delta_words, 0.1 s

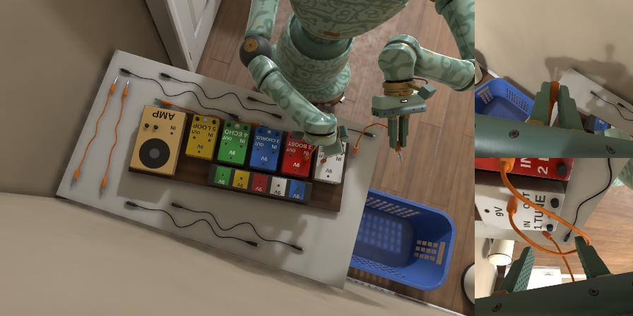R 301 1002 231, 46 88 8, -18 1 98, 58. L 400 831 186, 13 46 -88, -99 -1 -15, 12. Base. Camera 1944, 0 98 17, 100 0 0

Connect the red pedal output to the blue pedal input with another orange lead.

R right 21 down 25 away 5 tipaway 1 tipright 3 open 1 L down 8 tipaway 0 close 12
